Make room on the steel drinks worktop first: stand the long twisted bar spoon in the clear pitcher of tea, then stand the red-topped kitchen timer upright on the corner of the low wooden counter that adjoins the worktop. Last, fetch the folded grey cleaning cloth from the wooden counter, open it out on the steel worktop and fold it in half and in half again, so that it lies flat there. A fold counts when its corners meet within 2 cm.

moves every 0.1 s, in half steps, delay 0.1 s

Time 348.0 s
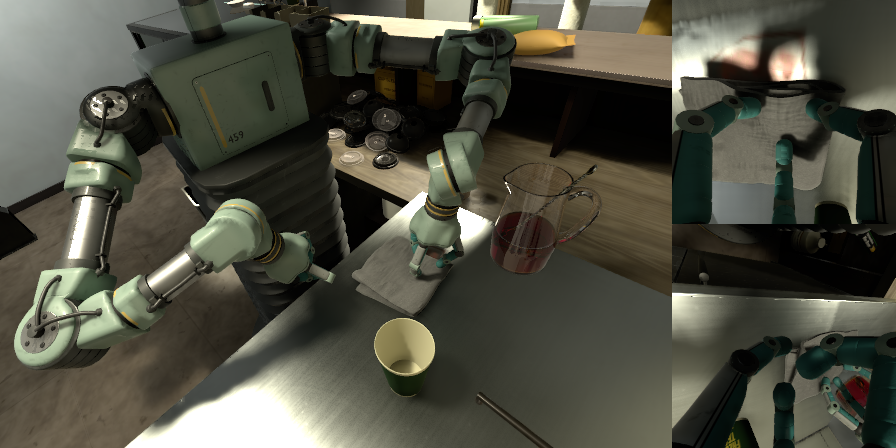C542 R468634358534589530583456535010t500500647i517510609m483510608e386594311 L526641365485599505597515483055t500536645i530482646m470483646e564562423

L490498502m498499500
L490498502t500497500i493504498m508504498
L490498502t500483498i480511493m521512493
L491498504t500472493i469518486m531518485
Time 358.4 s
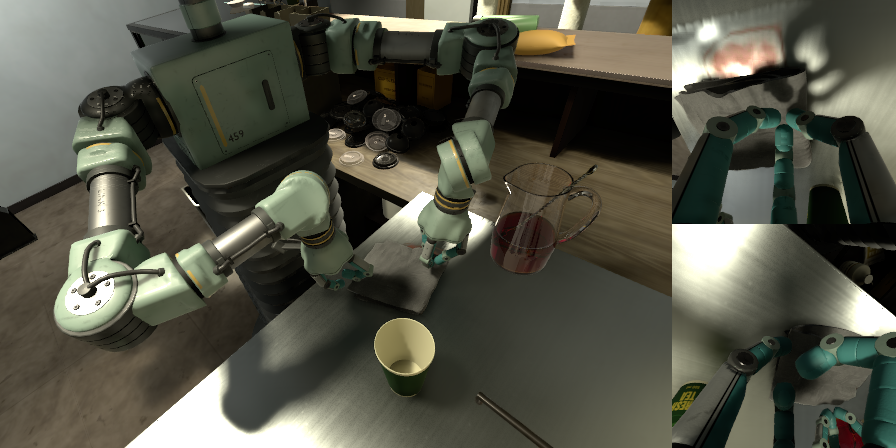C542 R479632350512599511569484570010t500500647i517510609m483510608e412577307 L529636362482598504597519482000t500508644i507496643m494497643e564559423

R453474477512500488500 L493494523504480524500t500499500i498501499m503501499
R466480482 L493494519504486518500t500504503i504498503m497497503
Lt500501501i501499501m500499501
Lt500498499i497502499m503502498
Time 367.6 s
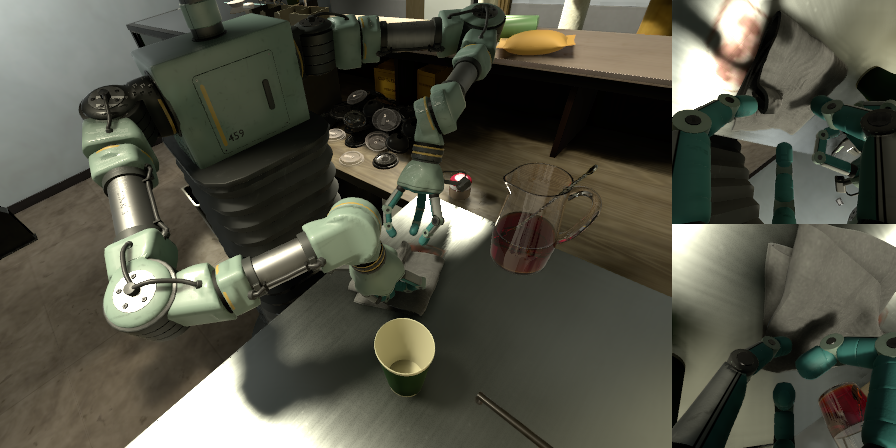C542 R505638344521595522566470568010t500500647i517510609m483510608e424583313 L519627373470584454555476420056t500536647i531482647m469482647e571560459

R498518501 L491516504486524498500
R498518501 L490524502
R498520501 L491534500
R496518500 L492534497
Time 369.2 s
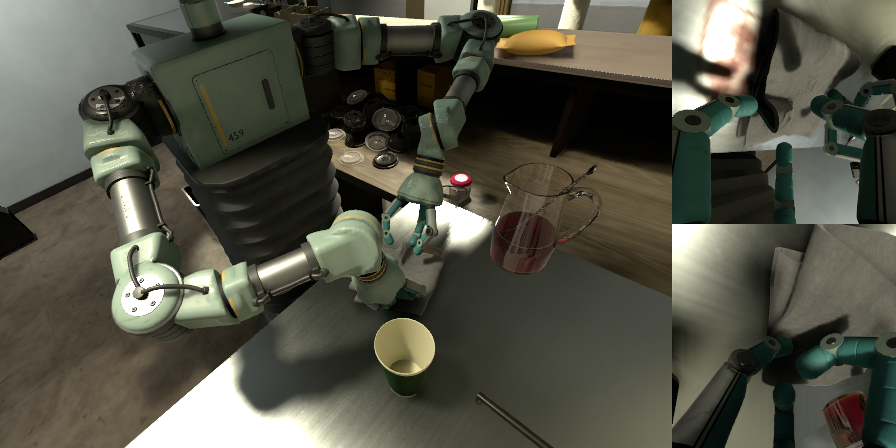C542 R505643344521595521566470568010t500501646i517510609m483510608e424586314 L518635373465581453546471416056t500536647i531482647m469482647e570564459

L490496492
Rt500497501 L482496484
L475496478
L472498477
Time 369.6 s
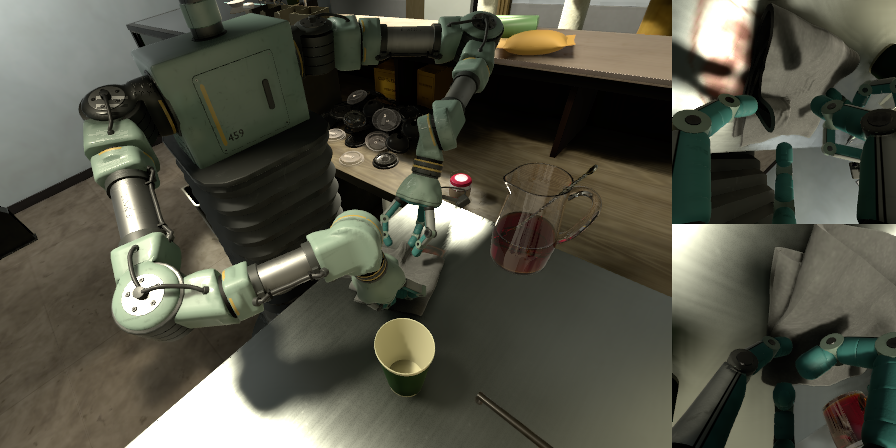C542 R505643344521595521566470568010t500500646i517510609m483510608e424586314 L516634371465581453546471416056t500536647i531482647m469482647e570565457

L474498481
L476498485
L477498488
L476498491
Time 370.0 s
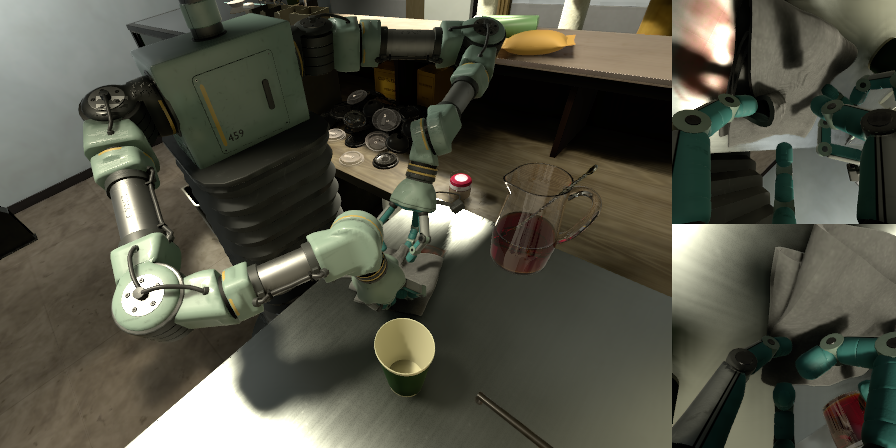C542 R505643344521595521566470568010t500500646i517510609m483510608e424586314 L513634368465581453546471416056t500536647i531482647m469482647e570566452

Rt500498502 L474498496
L472498502
L470498507
L472498510e500502489
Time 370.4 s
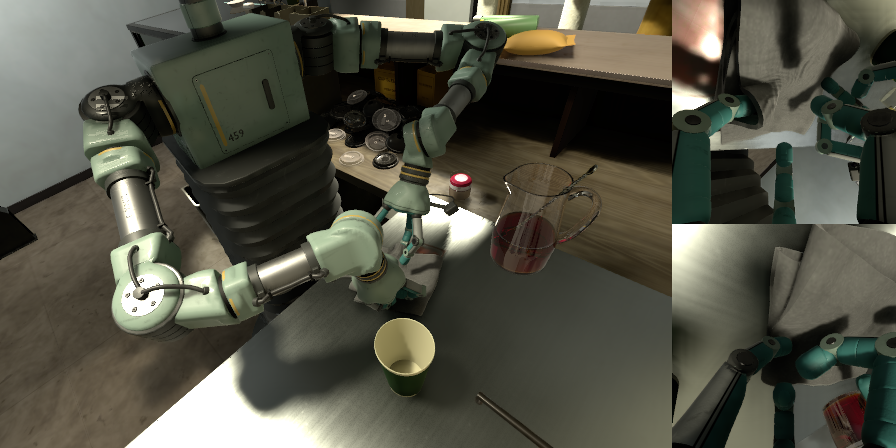C542 R505643344521595522566470568010t500500647i517510609m483510608e424586314 L509635368465581453546471416056t500536647i531482647m469482647e570568450

L473500512
L471500513
Rt500497501 L471500513
L471500513
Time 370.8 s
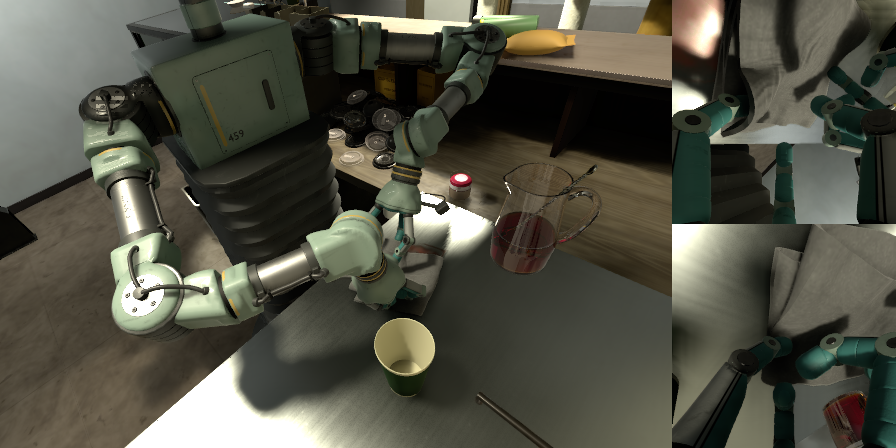C542 R505643344521595521566470568010t500500647i517510609m483510608e424586314 L505635370465581453546471416056t500536647i531482647m469482647e569568449

L473500512
L473500514
hold
Rt500497502 L487498506
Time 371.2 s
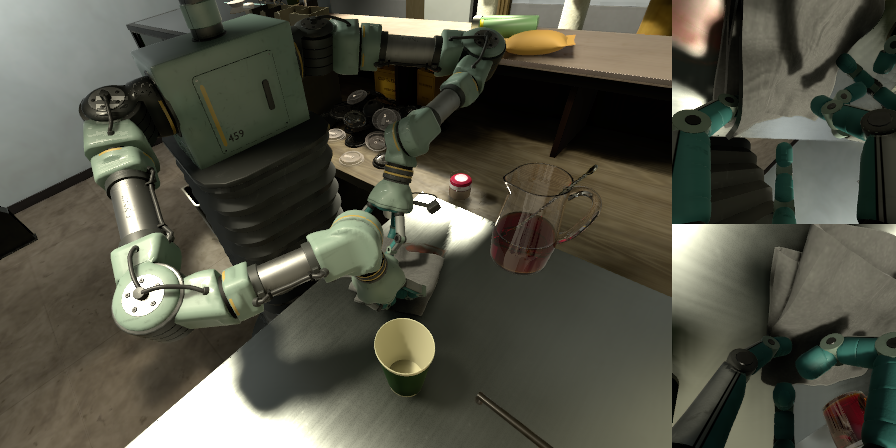C542 R505643344521595521566470568010t500500646i517510609m483510608e424586314 L501635372465581452546471416056t500536647i531482647m469482647e569570449

hold
hold
hold
L497500503t500496500i496503500m504502500
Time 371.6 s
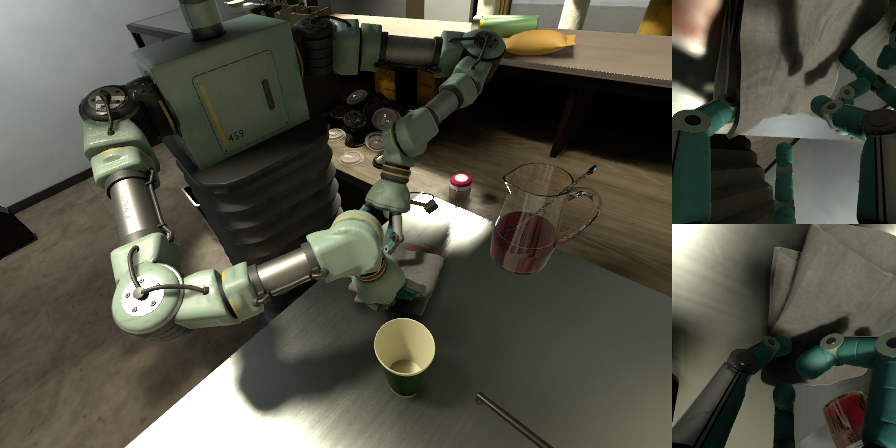C542 R505643344521595522566470568010t500500647i517510609m483510608e424586314 L501635372465581452546471416056t500536647i531482647m469482647e569571448

L498500505t500495500i495503500m505503500
L501502506t500495500
L501502506t500495500i495503500m505503500
L501504506t500495500i495503500m505503500
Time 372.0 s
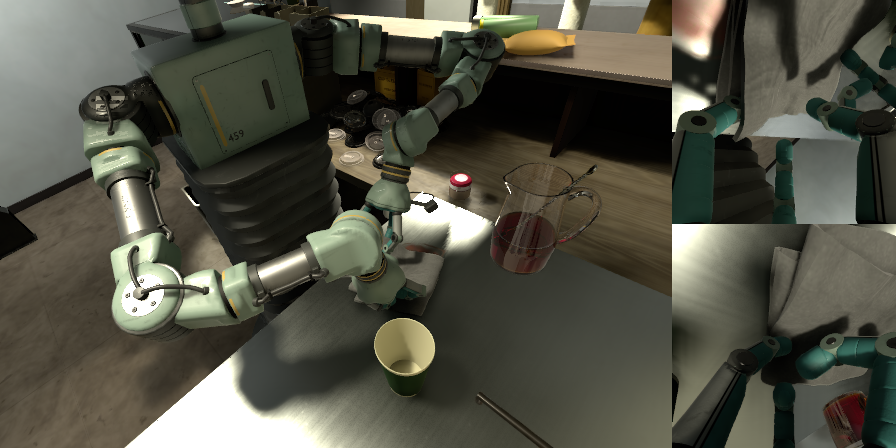C542 R505643344522595522566470568010t500500647i517510609m483510608e424586314 L501636373465581453546471416045t500531647i527485647m474485647e569571449

L501504506t500495500i495503500m505503500
L502504505t500495500i495503500m505503500
L502502505t500495500i495503500m505503500
L501502506t500495500i495503500m505503500
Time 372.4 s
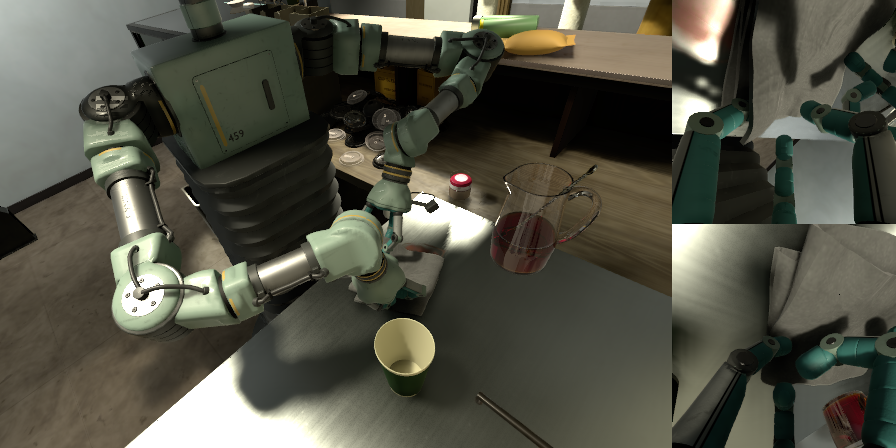C542 R505643344522595522566470568010t500500647i517510609m483510608e424586314 L502637374465581453546471416032t500524647i521488647m479488647e569571451

L501502506t500495500i495503500m505503500
L501502506t500495500i495503500m505503500
Rt500498501 L501502506t500495500i495503500m505503500
L501504506t500495500i495503500m505503500
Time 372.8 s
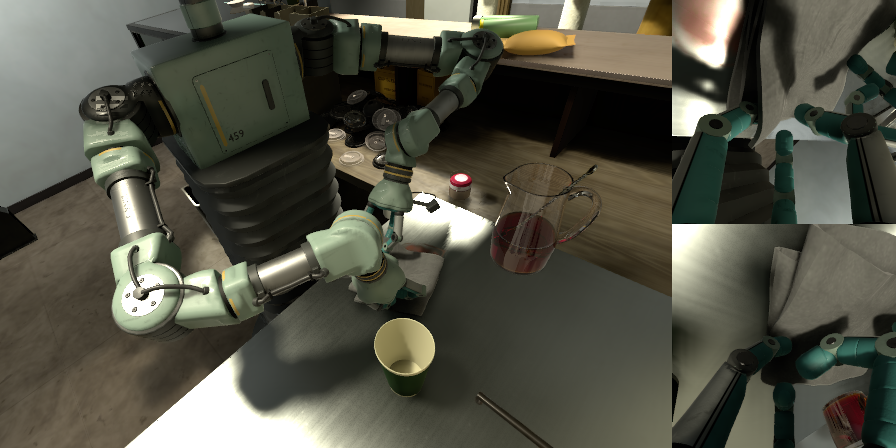C542 R505643344522595522566470568010t500500647i517510609m483510608e424586314 L503637374465581452546471416020t500518647i515491647m485492647e569571452

L501504506t500495500i494503500m505503500
L501504506t500495500i494503499m505503499
L501502508t500495500i494503499m506503499
L501502508t500495500i494503499
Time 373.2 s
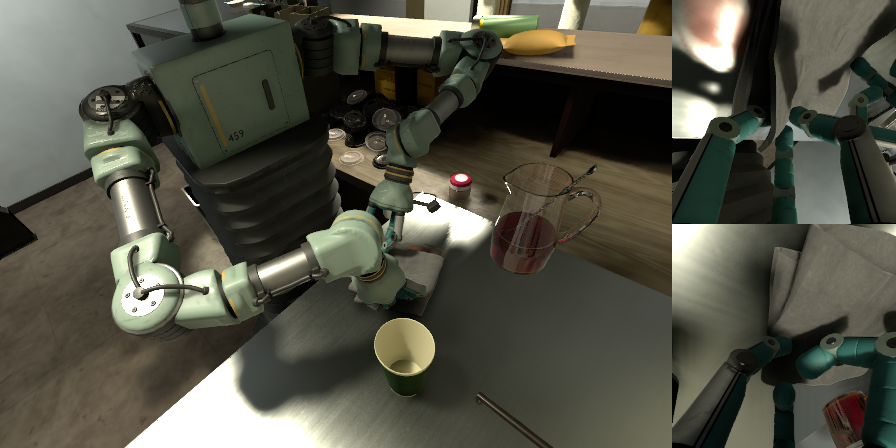C542 R505643344521595522566470568010t500500647i517510609m483510608e424586314 L503638375465581453546471416007t500512647i510495647m490495647e569572453

L501502506t500495500m505502500
L500502504t500494499i494503499m505503499
L500502504t500493499i498501499m506503499
L499500503t500496499m508504499
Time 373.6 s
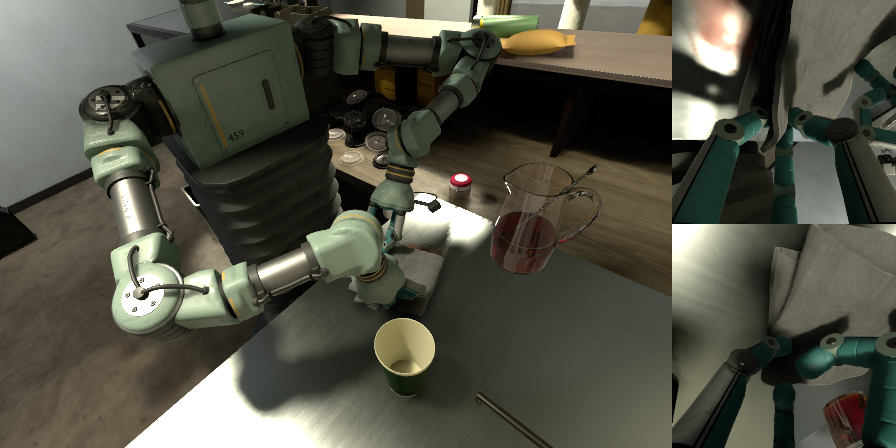C542 R505643344521595521566470568010t500500647i517510609m483510608e424586314 L504639376465581453546471416005t500510648i509494648m491495648e569572454

Lt500492496i489507494m511506494
L493498503t500482489i475515483m523513483
Rt500497501 L486496504t500473481i464521470m533519469
L483496506t500471480i463522467m535518467
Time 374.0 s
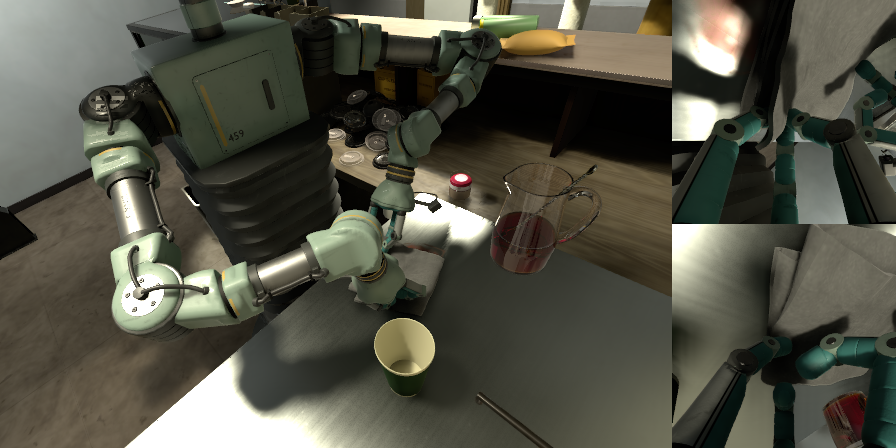C542 R505643344521595521566470568010t500500647i517510609m483510608e424586314 L504639377465581453546471416000t500508647i509494648m494500647e569572455

L481496506m534516469
Rt500497502 L481498506
L482498508
hold
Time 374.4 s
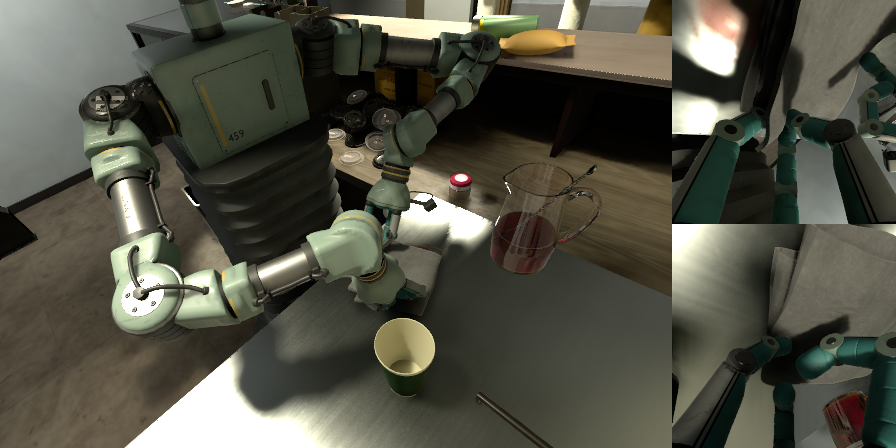C542 R505643344521595521566470568010t500500647i517510609m483510608e424586314 L501639378465581452546471416000t500507647i508494648m494500647e569573454

L491498504
hold
hold
hold
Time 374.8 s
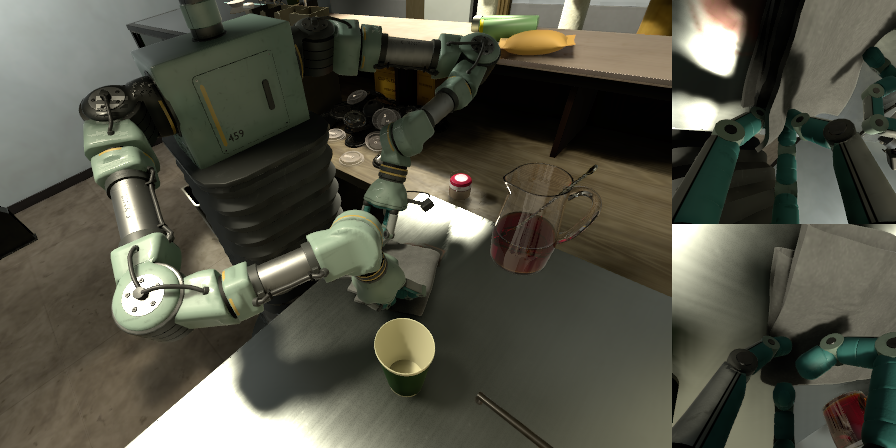C542 R505643344521595522566470568010t500500647i517510609m483510608e424586314 L500639378465581453546471416000t500507647i508494648m494500647e569574454

L495500498
L494500496t500473481i464522468m533516470
L494500496t500482488i474516479m524510481
L494498496t500502496i495504493m503498494
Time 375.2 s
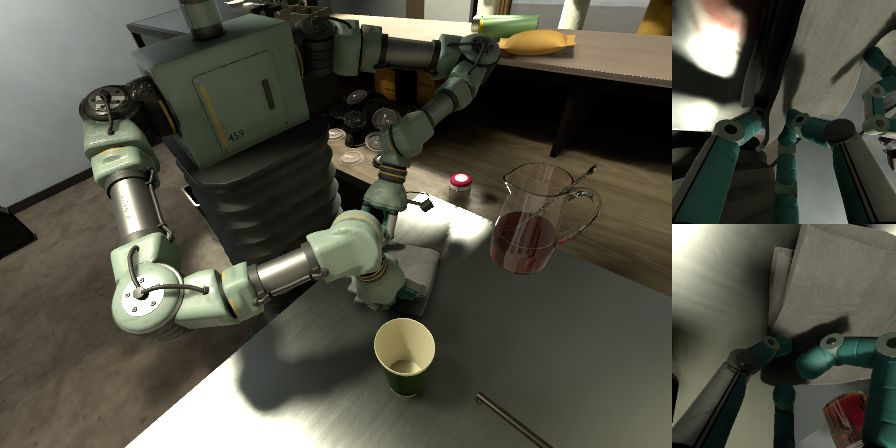C542 R505643344522595522566470568010t500500647i517510609m483510608e424586314 L500639378465581453546471416000t500508647i508494648m493500647e569574453

L494496496t500515499i511495498m487489499e501494488
Rt500498502 L494494496t500518500i514493499m484487500
L493492494t500518502i516492501m483485502
L491492495t500507501i508495501m491493502
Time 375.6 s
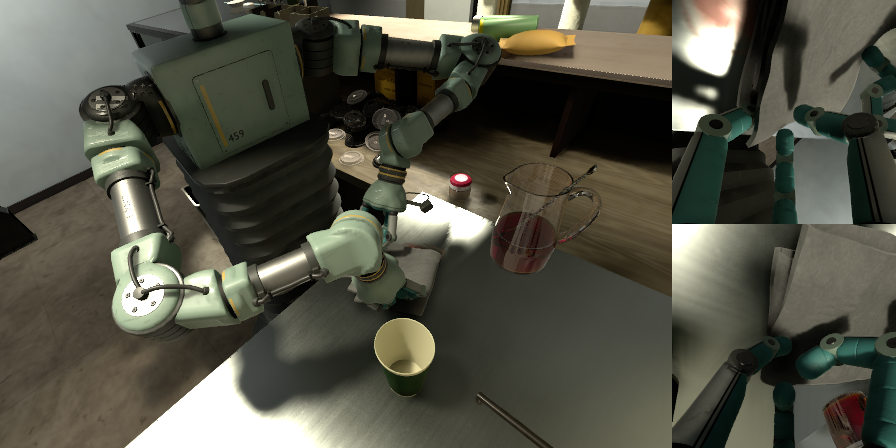C542 R505643344521595521566470568010t500500647i517510609m483510608e424587314 L500639377465581452546471416031t500524646i520489646m480489646e569574452

Rt500497501 L491492495i502499500m498498501
L492492497t500498500i499500500
L488494499
L481494502m501501500
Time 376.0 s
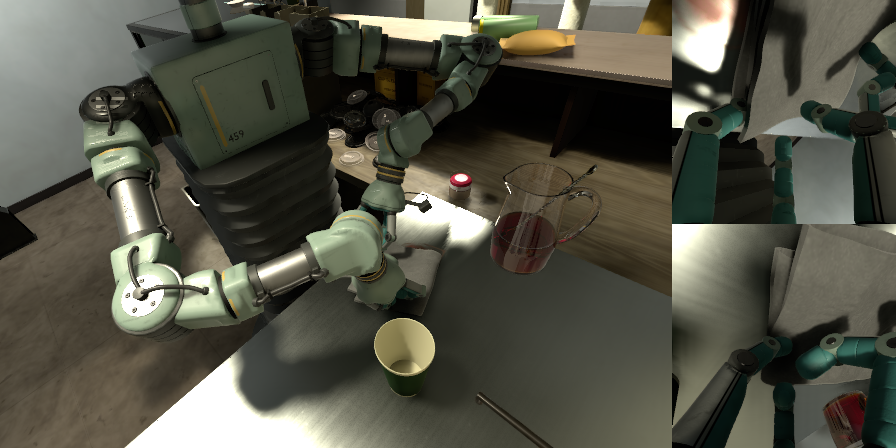C542 R505643344521595521566470568010t500500647i517510609m483510608e424587314 L499638376465581453546471416035t500525646i522487646m478487647e569574451

L474494505
L470492507
L467492510
L468492512
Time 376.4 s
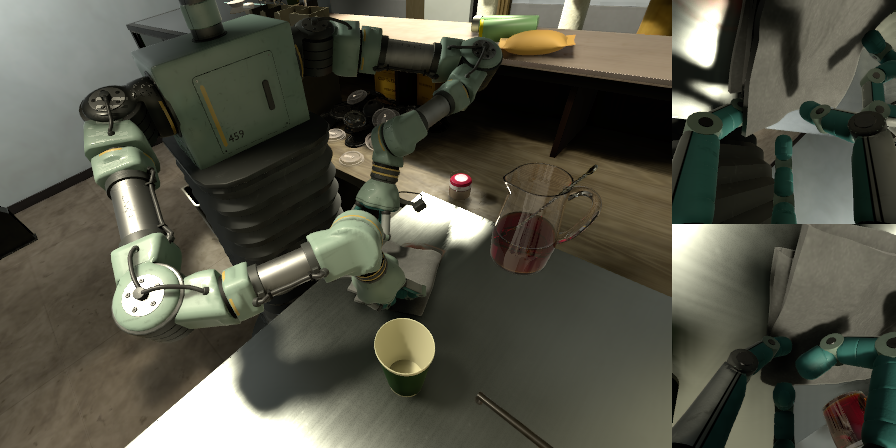C542 R505643344521595521566470568010t500500647i517510609m483510608e424587314 L495637377465581453546471416034t500525646i522487646m479487647e568575448

L467492515
L469490514503500501500
L479484512514500507500
L491474509525500513500e508452474
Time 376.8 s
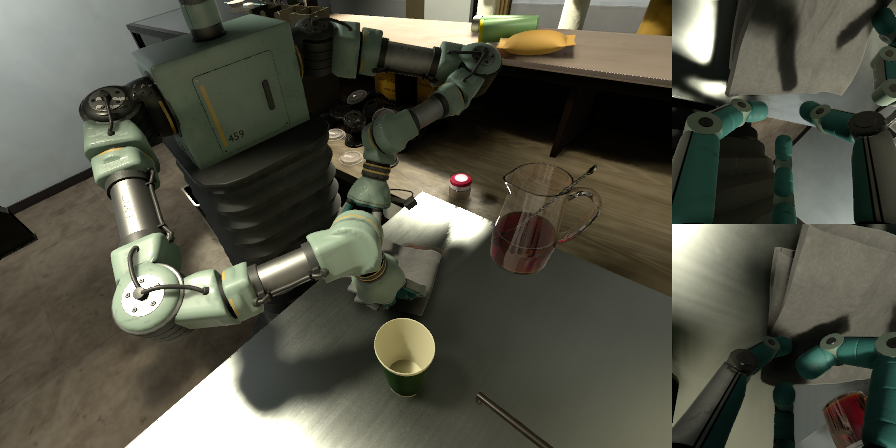C542 R505643344521595521566470568010t500500647i517510609m483510608e424587314 L490636379465581454546472416034t500525646i522487646m479487647e567577446

L506468508536498517500e509436476
L516464510540496517500
L530466517539492513500
L544470524536488508500
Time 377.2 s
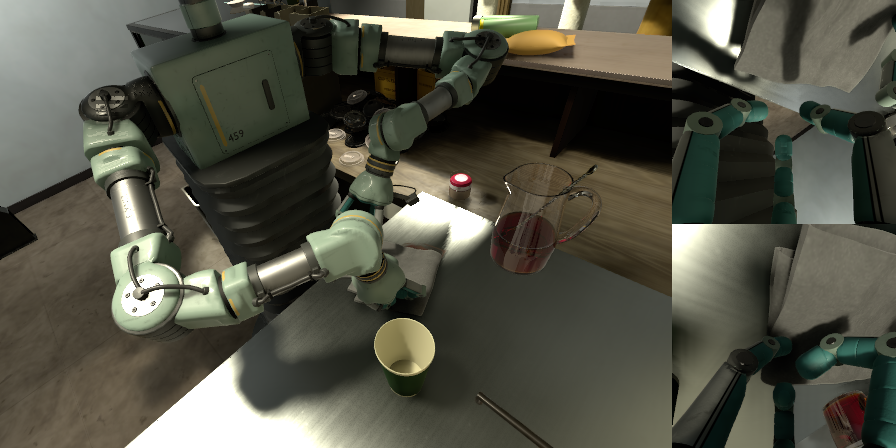C542 R505643344521595522566470568010t500500647i517510609m483510608e424586314 L493632381458586470549494413034t500525646i522487646m479487647e569567444

L553472531534484502500
L559476533533482500500
L559476533532482499500
L556478532530482498500
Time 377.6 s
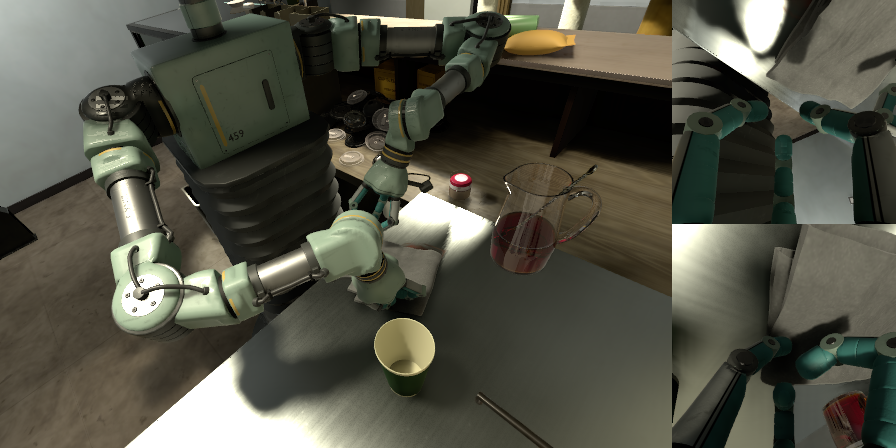C542 R505643344521595521566470568010t500500647i517510609m483510608e424586314 L502628386459590482557510418034t500525646i522487646m479487647e570561449

L539482524523486498500
hold
hold
hold
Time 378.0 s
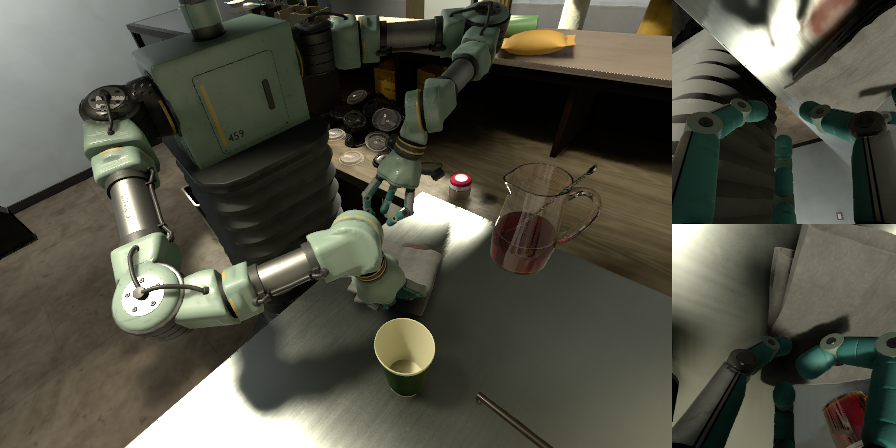C542 R505643344521595521566470568010t500500647i517510609m483510608e424586314 L507626389461591489562517423034t500525646i522487646m479487647e571558451

hold
R495486502
R491476504
R484466509
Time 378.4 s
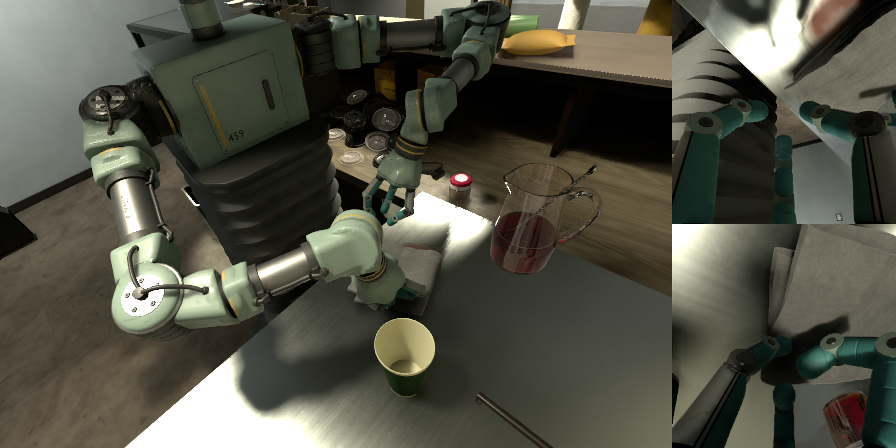C542 R505642344522595521566470568011t500499647i517510609m483510608e424586314 L507626389461591489562517424034t500525646i522487646m479487647e571558451

R474466516t500498501
R457472526t500501500
R441480531t500502499
R429488536
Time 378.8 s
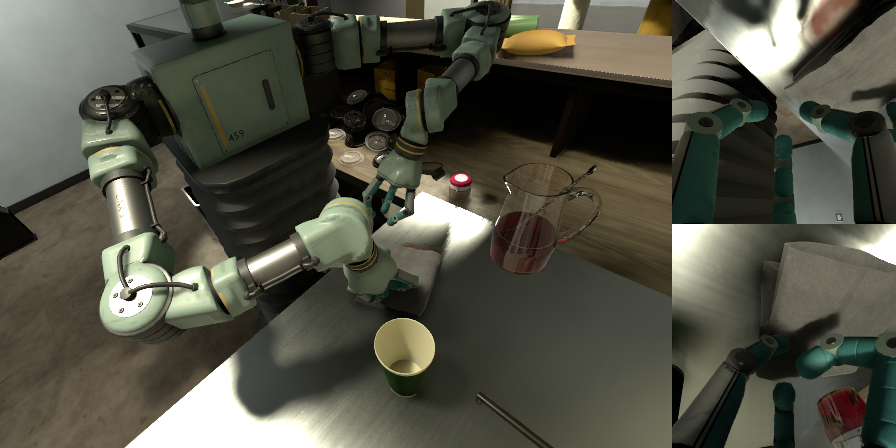C542 R500637347522595521566470568011t500499648i517510609m483510608e420584312 L507626389461591489562517423034t500525646i522487646m479487647e571558451

R427494537
R441504529
R460514518 L498498501
R477520508
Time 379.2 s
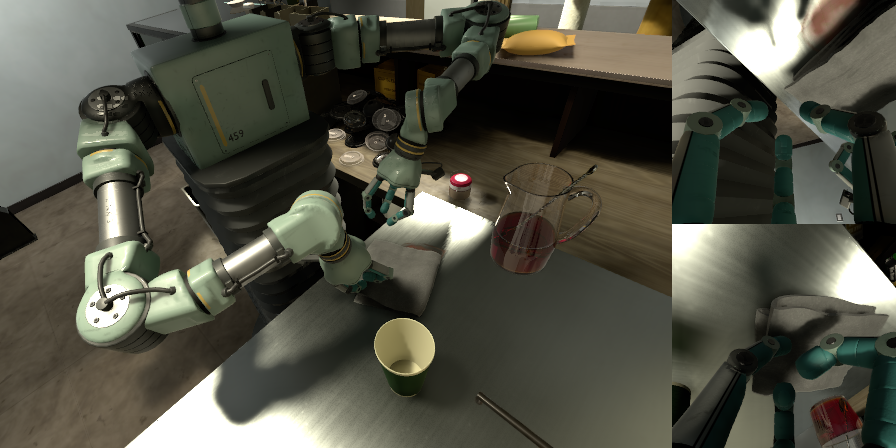C542 R490638352522595521566470568010t500500647i517510609m483510608e414586311 L507626389461591489562517423034t500525646i522487646m479487647e571558451

R487524501e489510500
R492522497 Le499492492
R494518496
R494514496
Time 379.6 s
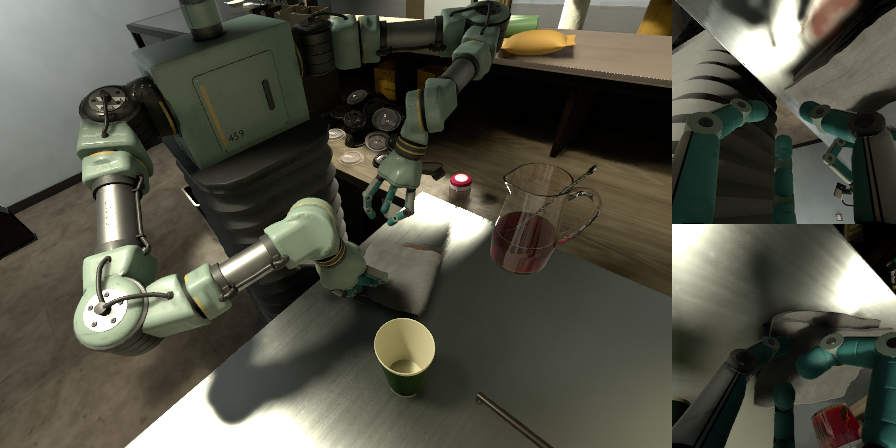C542 R489642352521595521567470568010t500500647i517510609m483510608e412588311 L507626389461591489562517423034t500525646i522487646m479487647e571557451

R494512496
R496508495
R497504497
hold
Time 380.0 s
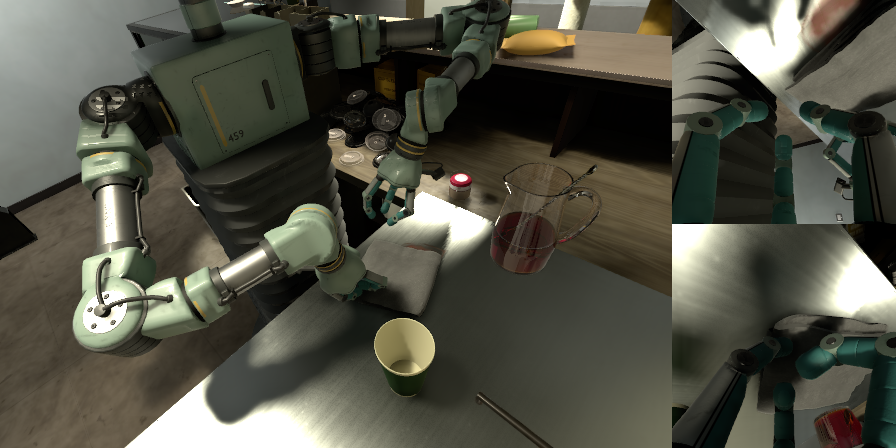C542 R489643351522595521566470568011t500501646i517510609m483510608e411588311 L507626389461591489562517423034t500525646i522487646m479487647e571556451

hold
L497502503497488503500t500505500i504498500m496498500
Rt500498501 L498506505493474510500t500513500i511494500m489494500
Rt500497501 L499512507491462515500m489494500
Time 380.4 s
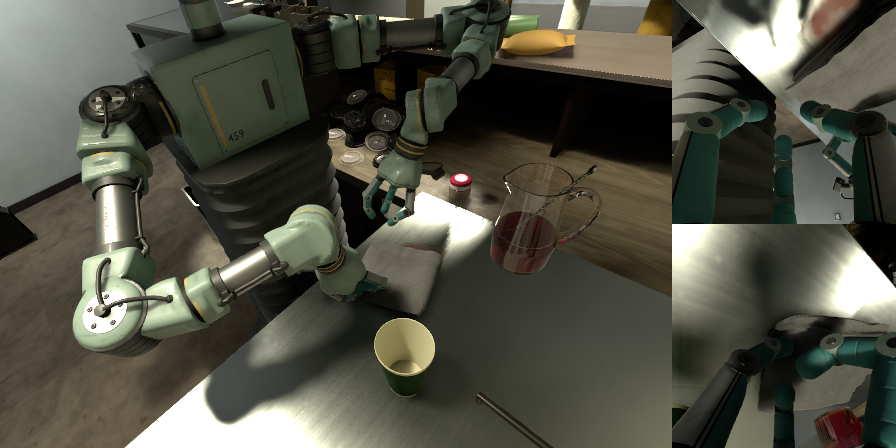C542 R488643351522595522566470568011t500502646i517510609m483510608e411588311 L507627389460591486565517426042t500530647i525485646m476486647e571558453

L498512510490458518500
Rt500497502 L498514510490458518500
Rt500497502 L497512508490458518500
Rt500497502 L497512508490458518500
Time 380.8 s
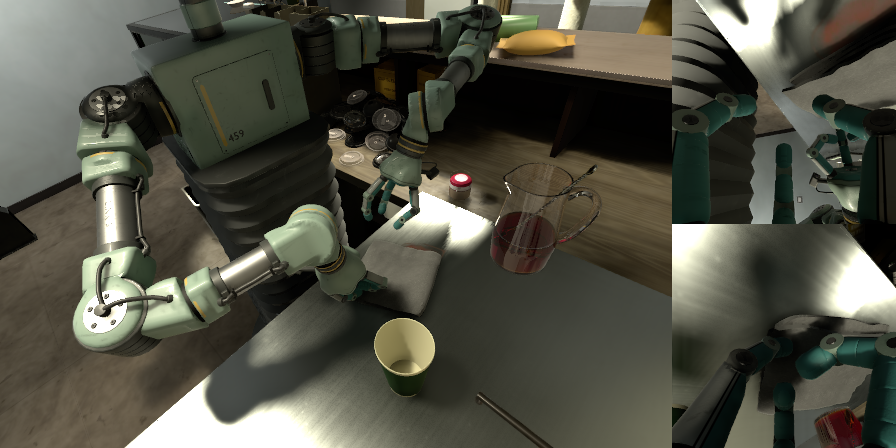C542 R489643351522595521566470568011t500501646i517510609m483510608e411588311 L507629390456585472579521442060t500538646i533481646m468481647e570563464

L497512508490456518500
L497512508490456518500
Rt500496502 L497514508490456516500
L496514506490458516500
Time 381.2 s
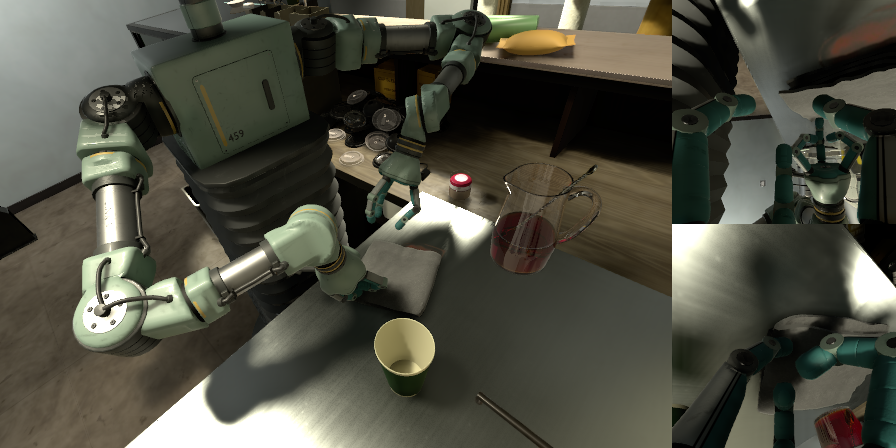C542 R489643351522595521566470568011t500501646i517510609m483510608e411588311 L507631391457580457588526461060t500538646i533481646m467481647e568567474

L496514506491458515500
L496514506492460517500
Rt500496502 L496516506493464514500
L496522506494476511500
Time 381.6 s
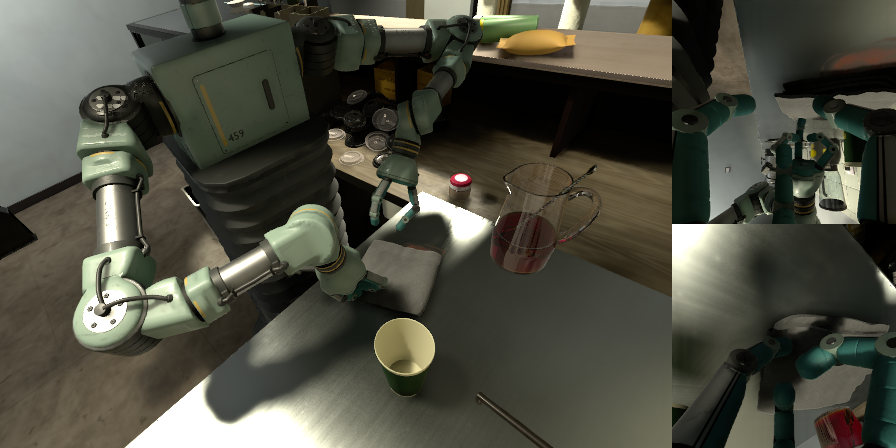C542 R489643351522595521566470568010t500500646i517510609m483510608e411588311 L507634391461574445592533479060t500538646i533481646m467481647e566571481

L497530503496486506500
Rt500496503 L496534502
L497536499e500516489
L496524500
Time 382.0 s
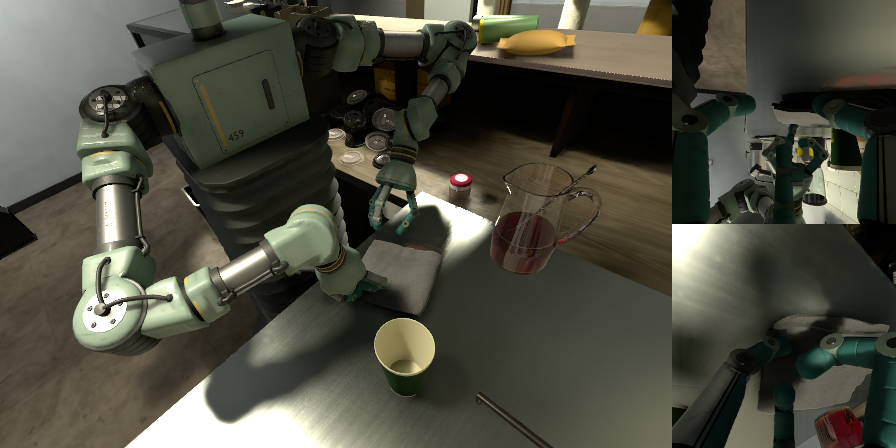C542 R489643351522595521566470568010t500500647i517510609m483510608e411588311 L508639392463572441592535484060t500538646i533481646m467481647e565575483

Rt500496502
L496504502
hold
hold
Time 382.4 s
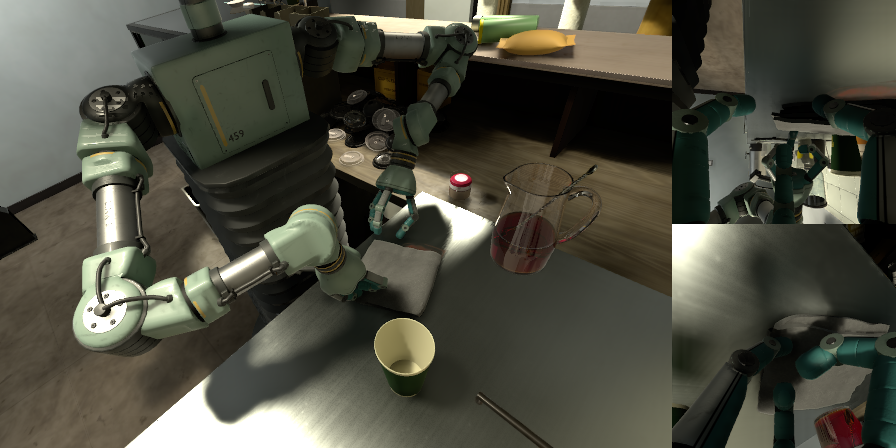C542 R489643351522595522566470568010t500501647i517510609m483510608e411588311 L507641392463572441592535484060t500538646i533481646m467481647e565575482

hold
Rt500495502 L494496496511490504500
L490494492520478511500
L483490488527470516500
L483490486531466519500
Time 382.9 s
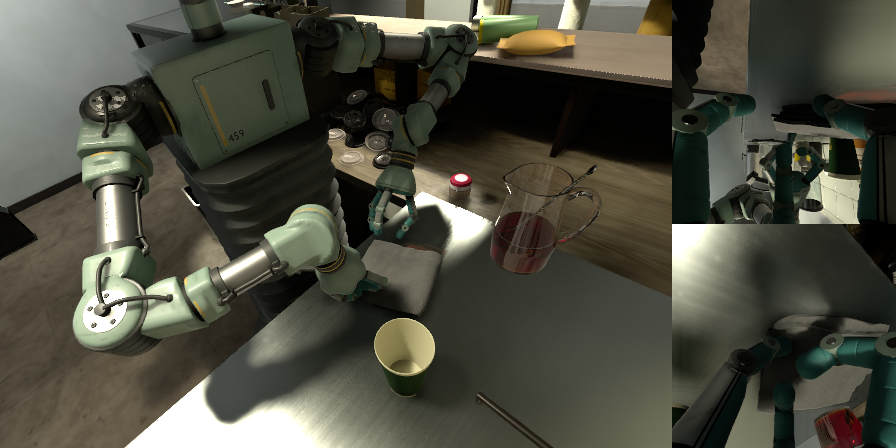C542 R489643351522595521566470568010t500500647i517510609m483510608e411588311 L507641391464574443592538492060t500538646i533481646m467481647e565576479

L482490489531464519500
L482492489531464519500
Rt500496502 L482492489531464519500
L483492488531464519500e506510449
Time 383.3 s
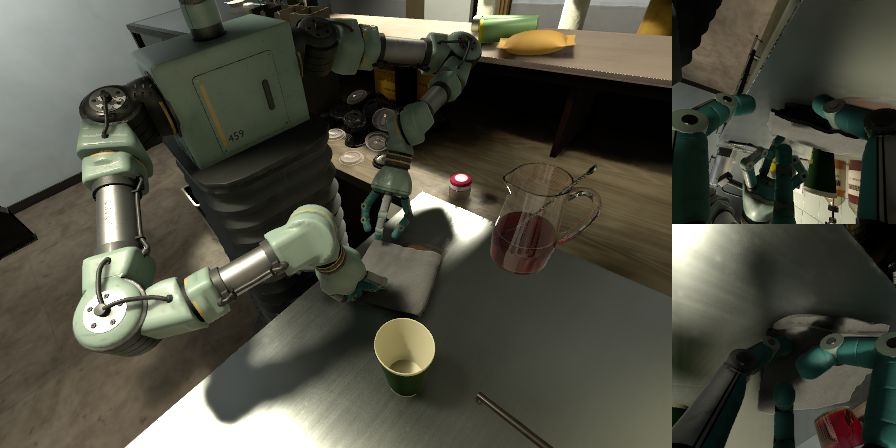C542 R489643351522595522566470568010t500500647i517510609m483510608e411588311 L505640389466579449586547517060t500538646i533481646m467481647e566579473

L483490488531464521500
L483490488531464519500
L483492488531464519500
L483494488531466519500
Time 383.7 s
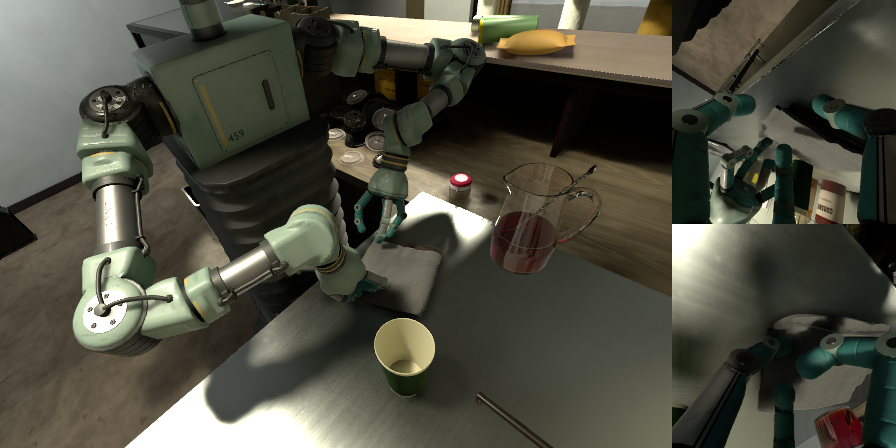C542 R489643351522595521566470568010t500500647i517510609m483510608e411588311 L503639388467584456575551541060t500538646i533481646m467481647e566581466

L483498488527470516500
L483500486522476514500
L482506484
L484512483
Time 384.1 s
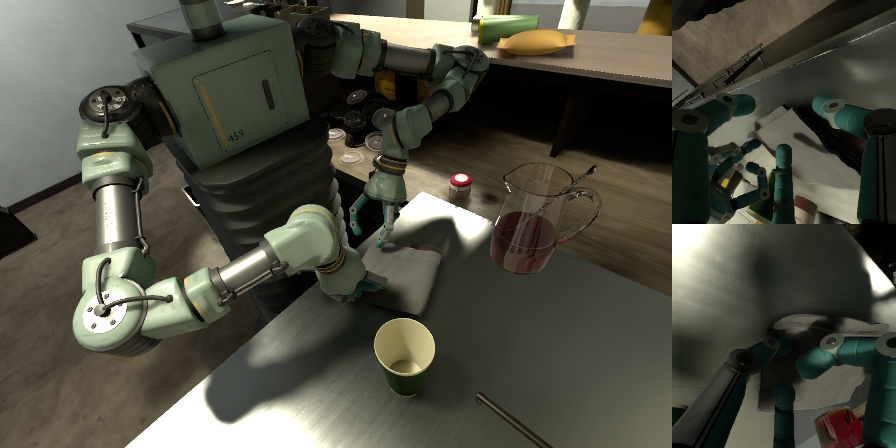C542 R489643351522595521566470568010t500500647i517510609m483510608e411588311 L500639386465586463562551560060t500538646i533481646m467481647e566583460

L486512482503498501500e491524475
L487508482e490526478
L488502483
L488498483
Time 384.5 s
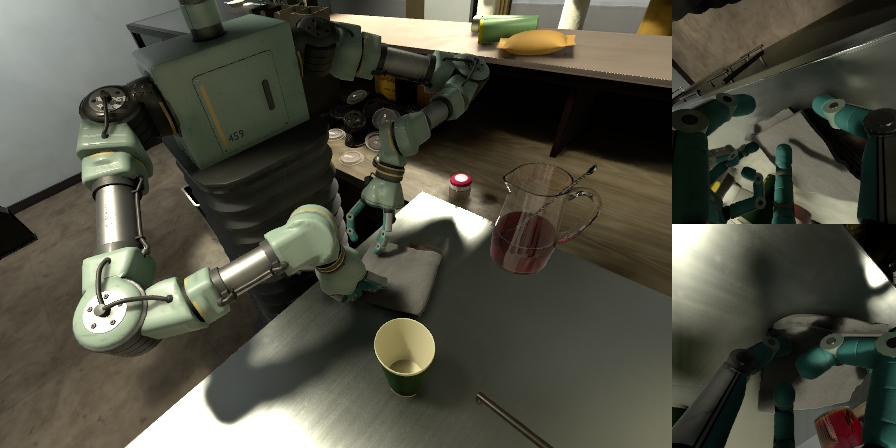C542 R489643351522595521566470568010t500500647i517510609m483510608e411588311 L498641383465587464561550562060t500538646i533481646m467481647e565587456

L489492485
L490486487
L492480486
L492478488
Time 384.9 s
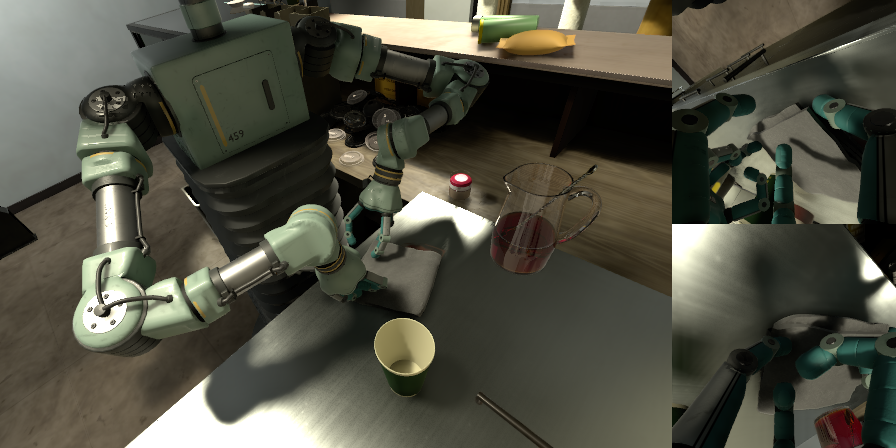C542 R489643351522595521566470568010t500500647i517510609m483510608e411588311 L497640380465587464561550562060t500538646i533481646m467481647e564587453

L492480486
L488482483
L486486482
L486490482
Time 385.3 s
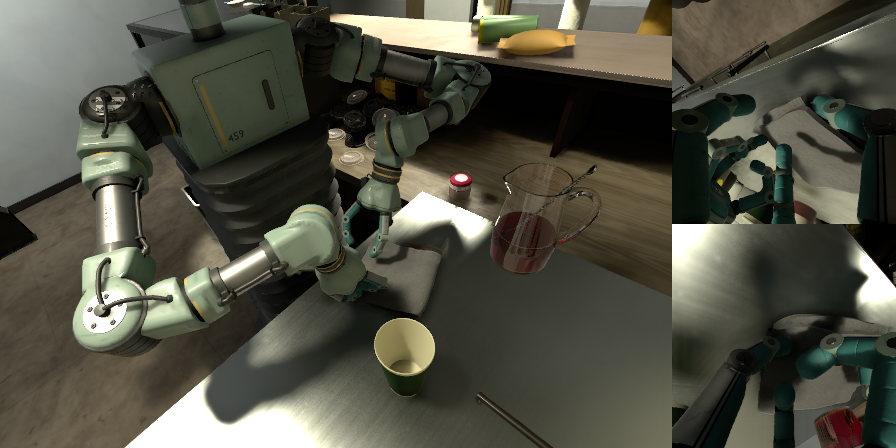C542 R489643351522595521566470568010t500500647i517510609m483510608e411588311 L496637378465587464561550562060t500538646i533481646m467481647e564587449

L488492488
hold
hold
hold
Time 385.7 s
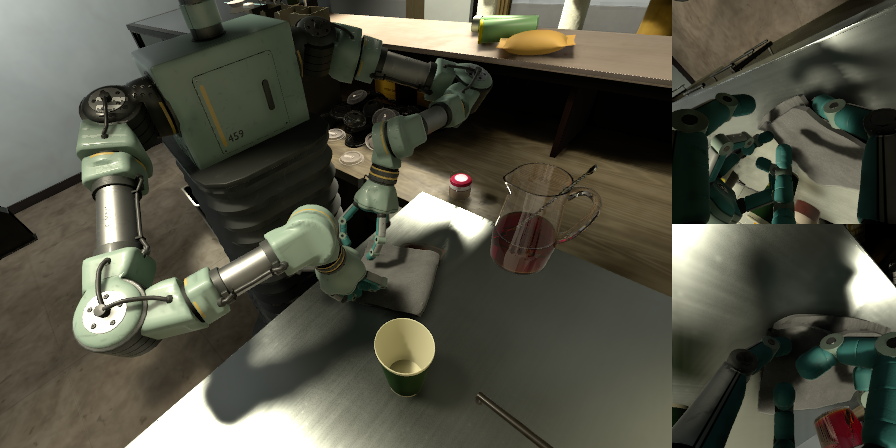C542 R489643351522595522566470568010t500500647i517510609m483510608e411588311 L495636376465587464561550562060t500538646i533481646m467481647e564587447

hold
L499502503
L501506506
L504510509e495516518
L505512511e494520520
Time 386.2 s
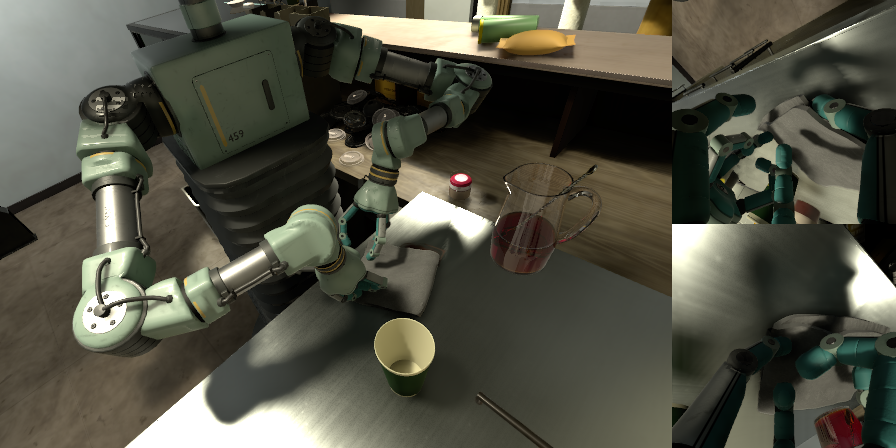C542 R489643351522595521566470568010t500500647i517510609m483510608e411588311 L495637377465587464561550562060t500538646i533481646m467481647e564588448

L503512512
Rt500497502 L502510510
L501506508
hold
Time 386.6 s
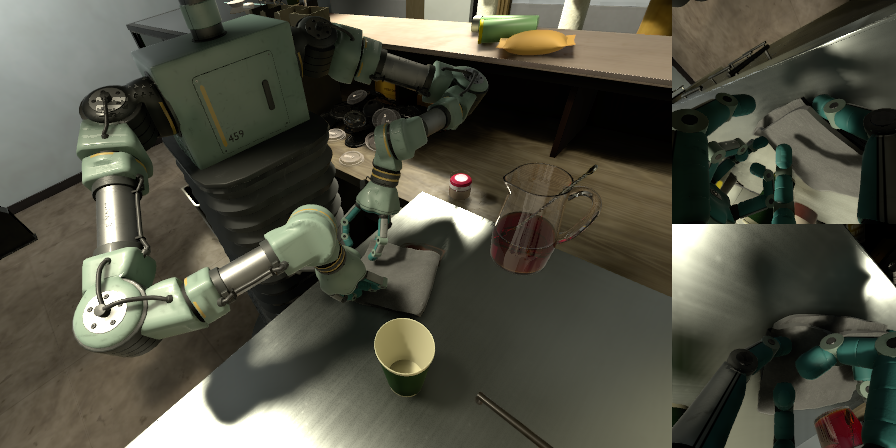C542 R489643351522595521566470568010t500500647i517510609m483510608e411588311 L496639378465587464561550562060t500538646i533481646m467481647e563590451

hold
hold
L494500501
L489502500
L485502505
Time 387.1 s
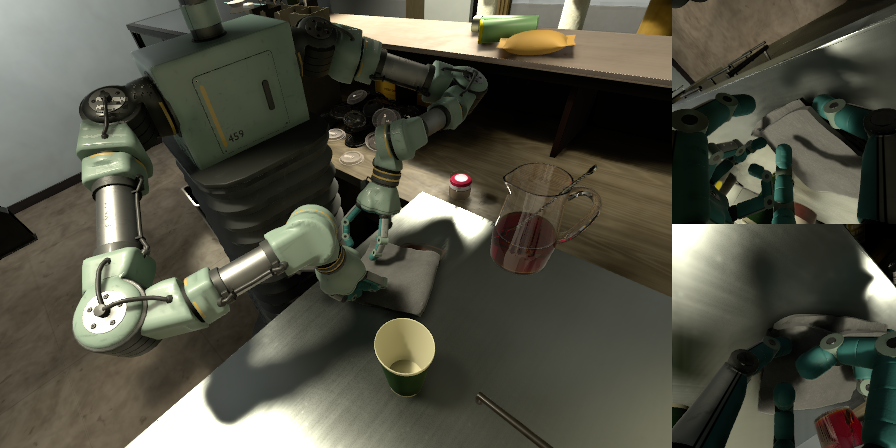C542 R489643351522595521566470568010t500500647i517510609m483510608e411588311 L496640378465587464561550562060t500538646i533481646m467481647e563591451

L480500509
L478498514
Rt500496502 L476498515e491518500
L480498518e490520507
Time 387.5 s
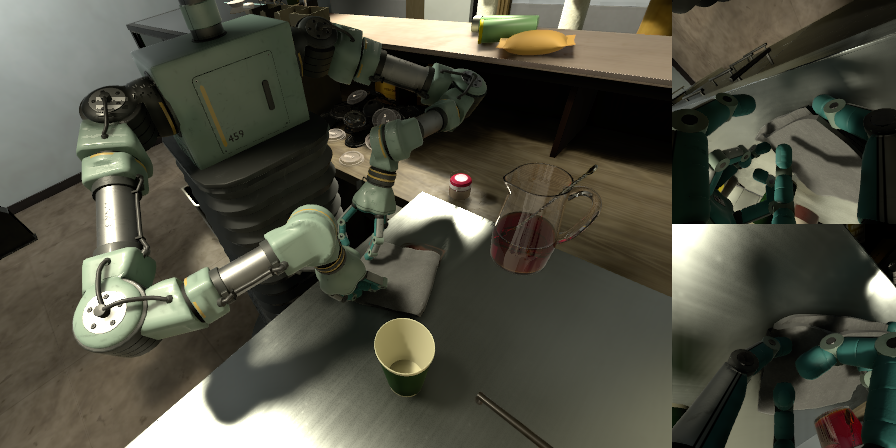C542 R488643351522595521566470568010t500500647i517510609m483510608e411588311 L493640380465587464561550562060t500538646i533481646m467481647e562592451

L484496523e491520513
Rt500496501 L495496528
L506496532499500498500
L517496532494506496500
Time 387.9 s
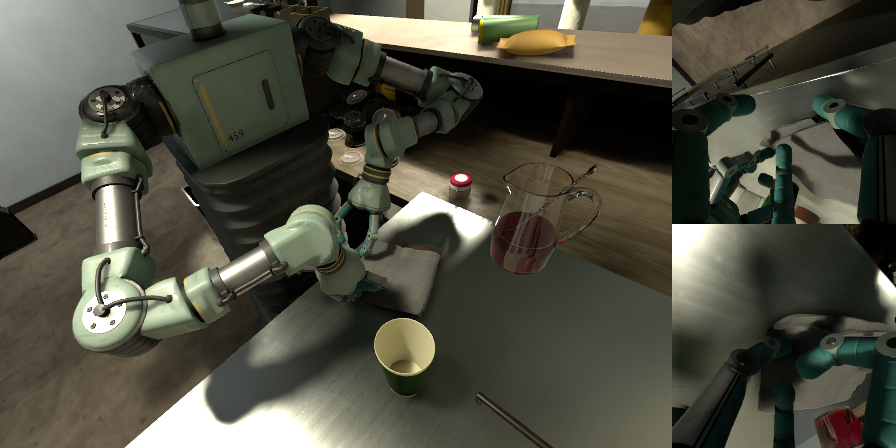C542 R488643351522595521566470568010t500500646i517510609m483510608e411588311 L492640384465587464561550562060t500538646i533481646m467481647e561594454

Rt500496502 L524496529486514493500
L527498525480524489500
L530500522474532485500
L532500518470536483500
